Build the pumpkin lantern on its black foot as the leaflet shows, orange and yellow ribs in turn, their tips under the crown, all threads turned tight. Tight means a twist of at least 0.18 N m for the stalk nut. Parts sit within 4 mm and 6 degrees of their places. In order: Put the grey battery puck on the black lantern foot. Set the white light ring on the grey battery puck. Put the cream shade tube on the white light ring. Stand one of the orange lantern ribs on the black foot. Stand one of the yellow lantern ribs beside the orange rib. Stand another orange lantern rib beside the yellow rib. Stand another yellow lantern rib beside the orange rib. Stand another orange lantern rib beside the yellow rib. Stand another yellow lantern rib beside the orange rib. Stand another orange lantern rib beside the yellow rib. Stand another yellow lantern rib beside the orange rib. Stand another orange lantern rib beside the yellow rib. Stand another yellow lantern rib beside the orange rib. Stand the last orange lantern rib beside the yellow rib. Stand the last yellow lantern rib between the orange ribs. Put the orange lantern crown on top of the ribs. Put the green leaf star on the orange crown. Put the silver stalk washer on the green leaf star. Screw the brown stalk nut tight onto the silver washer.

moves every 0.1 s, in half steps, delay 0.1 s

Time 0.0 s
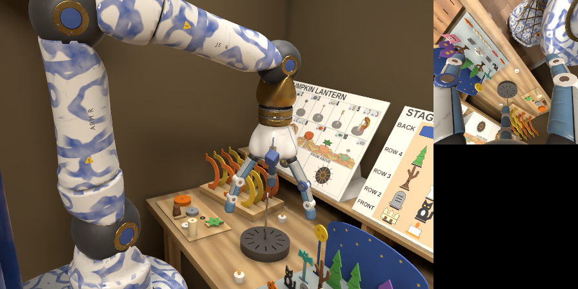C519 R524580411500600500423500564142t500418647i571541647m429541647e450499380

hold
B502504500
B506513500
B512525500
B517537500
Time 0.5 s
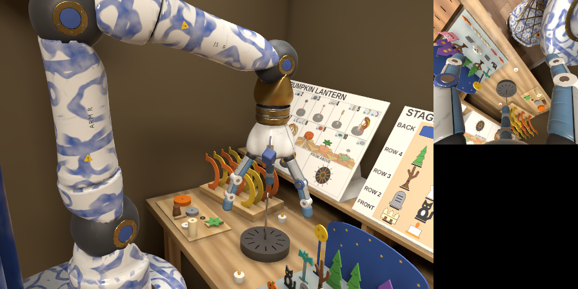C519 R522580415500600501423500564142t500418647i571541647m429541647e449499383

B521545500
B524551499
B525553499
B524553500
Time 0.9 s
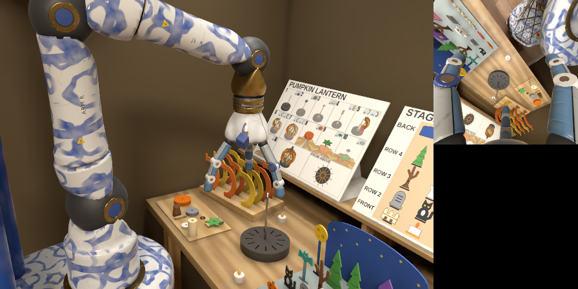C519 R512580436500600500423500564142t500418647i571541647m429541647e440499402

B522547500
B519539500
B514530500
B508518500
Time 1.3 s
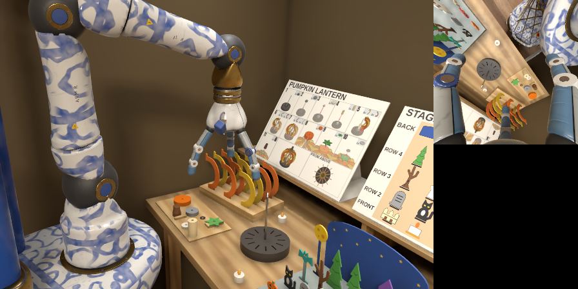C519 R503580455500600500423500564142t500418647i571541647m429541647e431499422

hold
hold
hold
hold
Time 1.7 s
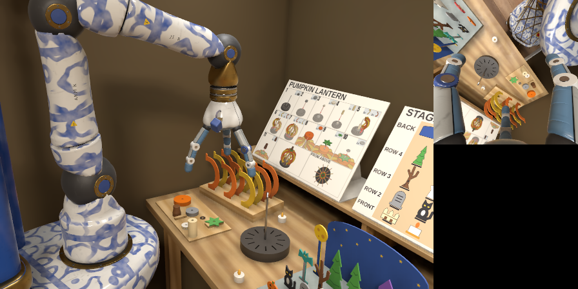C519 R502580458500600500423500564142t500418647i571541647m429541647e428499427

hold
hold
R498504506t500505500i496498500m504498500
R495510514500502500500t500510500i491495500m509495500
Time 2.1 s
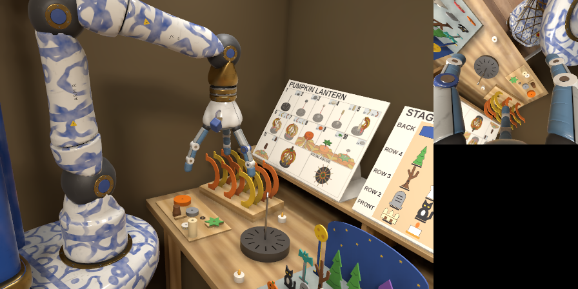C519 R502580458500600500423500564142t500418647i571541647m429541647e428499427

R492518521500506500500t500511500i490494500m510494500
R491522528500508500500t500509500i491495500m509495500
R488530536500512500500t500507500i491495500m509495500
R485538544500518500500t500505500i491495500m509495500
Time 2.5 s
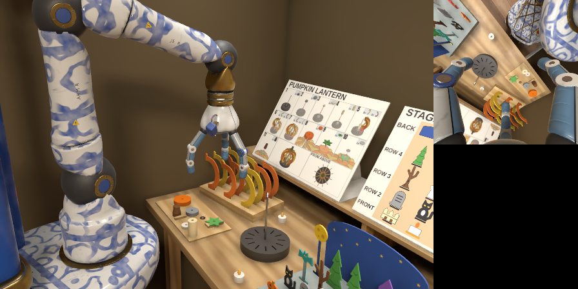C519 R500585463500600500426500568119t500432647i558534647m442534647e429499428

R483542550500522500500t500505500i491495500m509495500
R484544553500522500500t500506500i491495500m509495500
R482546554501524498500t500508500i491494500m509494500
R480546555503526500500t500508500i491494500m509494500
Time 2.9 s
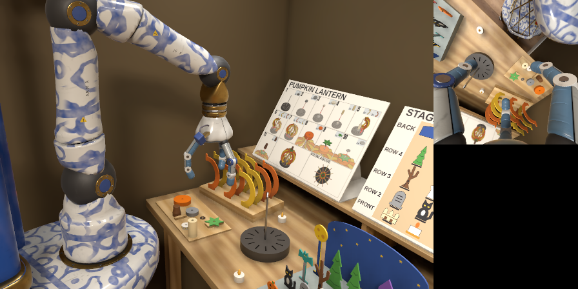C519 R496595474500600499438501579097t500439647i547527647m453527647e433498434

R481546553502524501500t500508500i490494500m510494500
R482546554500524500500t500508500i490494500m510494500
R482546554501524498500t500508500i490494500m510494500
R481546553503524500500t500509500i495497500m505497500
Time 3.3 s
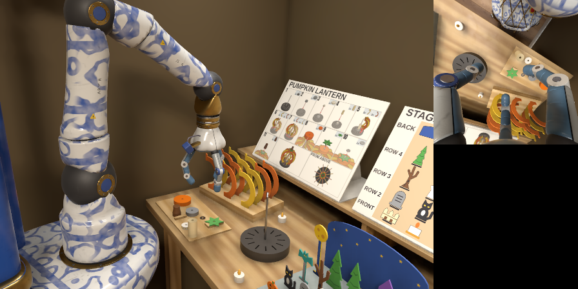C519 R492605486500600499455501589072t500450647i536520647m464520647e438499442

R481544553503524500500t500512499i496498499m504498499
R482546554501522498500
R482546554500520500500t500506499i489494497m511494497
R482546554502518501500t500501500i499500500m501500500
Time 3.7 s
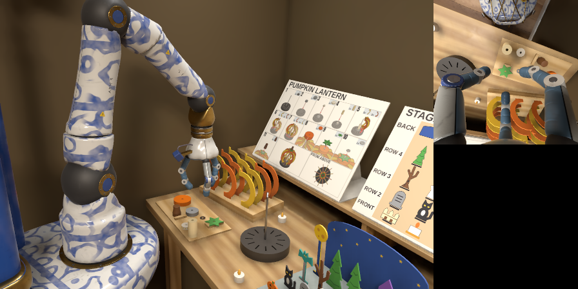C519 R488616498500600499471501596056t500462646i530517646m470517646e442501453

R482546554503516500500t500503500i497498500m503498500
R481546553503514500500i504502501m496502501
R482548551501512498500
R483550550501510498500
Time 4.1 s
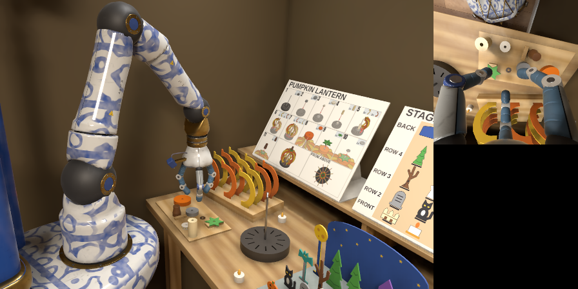C519 R483626510500600500483500599050t500465646i528516646m472516646e446505465

R482548544502506501500
R487544538502504501500
R490542527
R493536517
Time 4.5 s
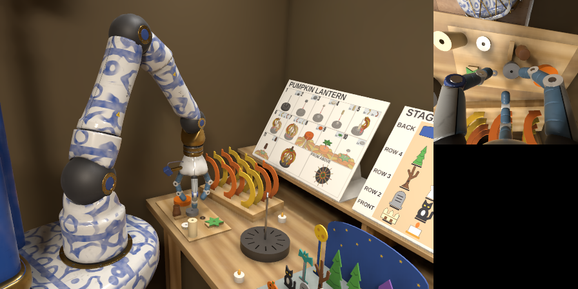C519 R480637519500600499488501599052t500466646i529517646m470517646e448511477

R497526508
R502516501
R501508498
hold
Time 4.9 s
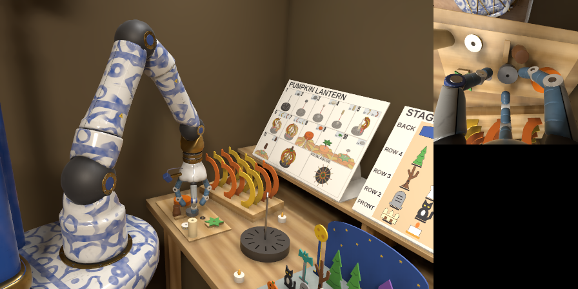C519 R480642521500600500488500599052t500466646i530517646m470517646e450514482

hold
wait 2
R499502502
R495504504
R495506504501500498500
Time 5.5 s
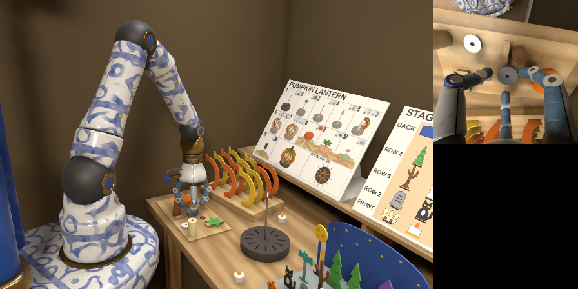C519 R479643521500600500488500599052t500466646i530517646m470517646e450514482

R496508502
R499510502
R500510500
R500510500
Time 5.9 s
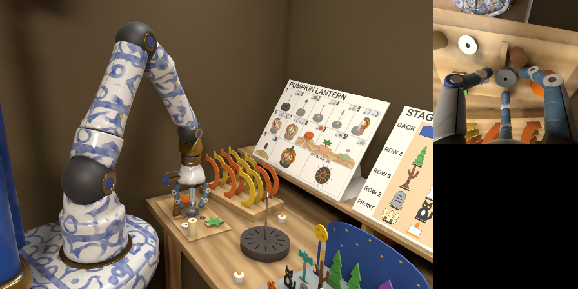C519 R479645522501600500488500599052t500466646i530517646m470517646e450515483

R500510500
R500510500
R501508498
R501508498
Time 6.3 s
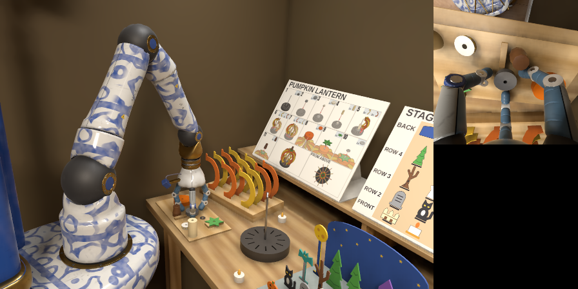C519 R479647522500600500488500599052t500466646i530517646m470517646e451516485

R500500500
hold
hold
Ri500501501
hold
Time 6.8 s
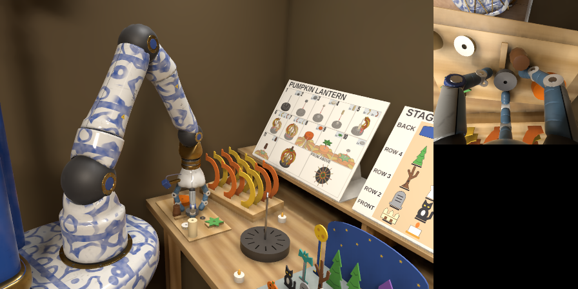C519 R479647522500600500488500599052t500466646i530517646m470517646e451517485

hold
R500500500t500503500i497499500m503499500
Rt500504500i496498500m504498500
R500498500i496497500
Rt500504500i496497500m504498500
Rt500504500i496497500m504498500
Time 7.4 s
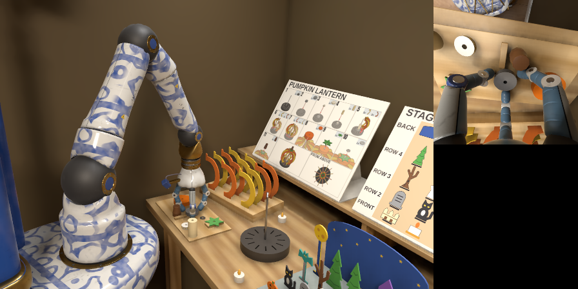C519 R478647522500600500488500599045t500469646i526515647m473515646e451516485

Ri496498500m504498500
Rt500504500i496498500m504498500
Rt500499500i499500500m500499500
Rt500503499i495497498m505497498
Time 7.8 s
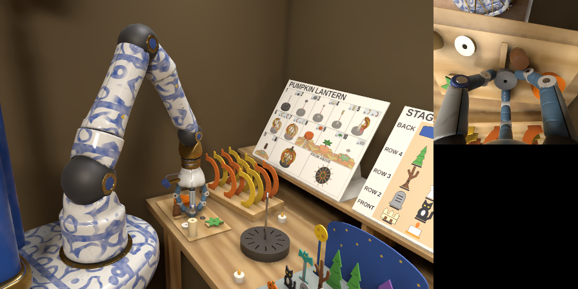C519 R479647522500600500488500599037t500473646i523513647m477514647e451516485

Rt500507498i490494496m509494496
Rt500510497i487493495m512493495
Ri488493495
R500496500
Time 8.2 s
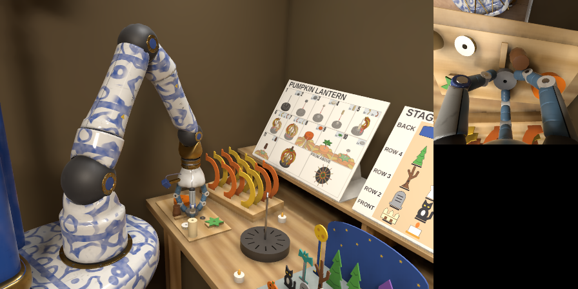C519 R478647522500600500488500599035t500474646i521512646m478513646e451516485

R500482500i490493495
R504468498
R514466488
R529464477t500507498i492495497m509496497
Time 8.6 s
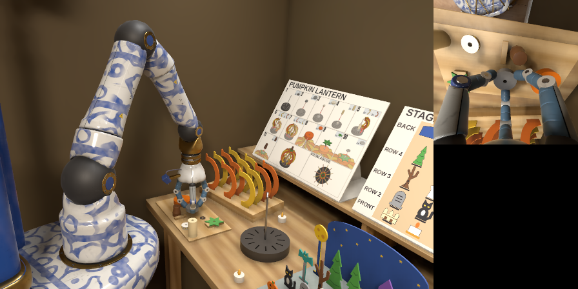C519 R479642521501600501488499599035t500473646i521512646m478513646e450514482

R547450463t500506498i494495497m507496497
R562436449
R571428441i492495497m508496497
R574424438499500502500t500508497i490494496m509495496
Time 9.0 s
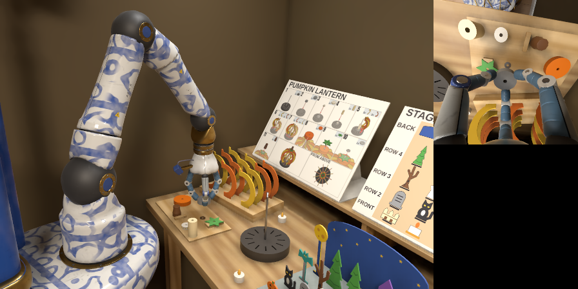C519 R491630512501600501488499599035t500473646i522512646m478513646e451509473

R573422435t500509496i489493495m511494495
R576424431m511494496
R578430431m510494496
R581438428498498499500
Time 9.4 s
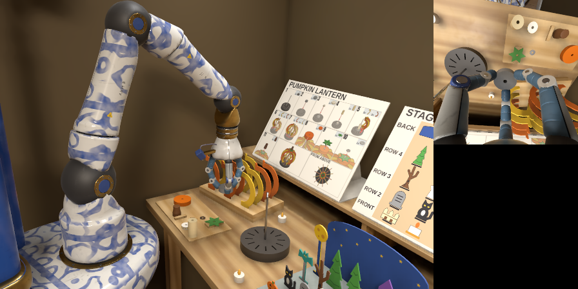C519 R507613497500600501488499599035t500474646i522512646m478513646e452504460

R586450424
R584464427
R571480441
R556492454500500500500
